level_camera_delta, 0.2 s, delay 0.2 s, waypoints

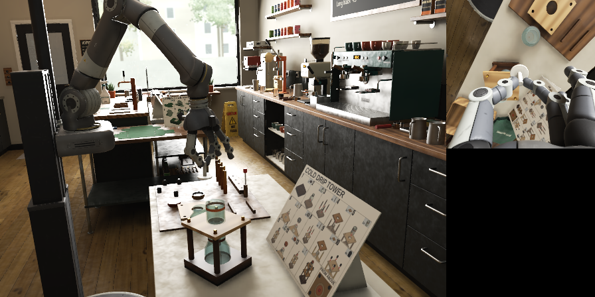R -76 336 1181, 3 100 4, 71 -5 70, 6, tips 0 -16 175, 30 94 176, 0 13 178, -30 95 176. Base. Camera 1427, -1 25 97, 100 4 0

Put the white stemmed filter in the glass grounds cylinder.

R524480406498501500494t500514494i500500500m500478490r500501500 B500500500
